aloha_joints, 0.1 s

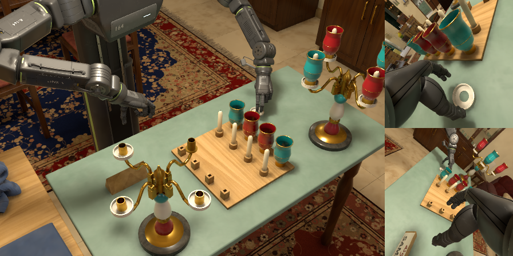R joints 102 78 -123 132 93 -38 -25, 364 -202 251, 0 0 -100, 34 94 0, 68, tips 13 -1 105, 20 79 106, 5 80 105, -9 34 56, -18 33 50. L joints 14 62 -44 90 86 -34 -44, 441 320 53, 0 0 -100, -68 73 0, 68, tips 13 1 104, 20 -80 105, 5 -79 105, -8 -34 55, -18 -33 50. Torso joints 817. Base. Camera 1187 -771 1090, -53 52 -67, 70 71 -1
[0.252, 1.074, -0.767, 1.575, 1.508, -0.602, -0.760, 0.85, 0.013, 0.001, 0.104, 0.020, -0.080, 0.105, 0.005, -0.079, 0.105, -0.008, -0.034, 0.055, -0.018, -0.033, 0.050, 1.784, 1.370, -2.143, 2.299, 1.621, -0.665, -0.434, 0.84, 0.013, -0.001, 0.105, 0.020, 0.079, 0.106, 0.005, 0.080, 0.105, -0.009, 0.034, 0.056, -0.018, 0.033, 0.050, 0.817, 0.000, 0.000, 0.000]

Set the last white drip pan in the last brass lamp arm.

[0.254, 1.048, -0.767, 1.532, 1.548, -0.615, -0.843, 0.85, 0.013, 0.001, 0.104, 0.020, -0.079, 0.105, 0.005, -0.079, 0.105, -0.008, -0.034, 0.055, -0.018, -0.033, 0.050, 1.784, 1.370, -2.143, 2.299, 1.621, -0.665, -0.434, 0.84, 0.013, -0.001, 0.105, 0.020, 0.080, 0.106, 0.005, 0.080, 0.105, -0.009, 0.033, 0.055, -0.018, 0.033, 0.050, 0.817, 0.000, 0.000, 0.000]
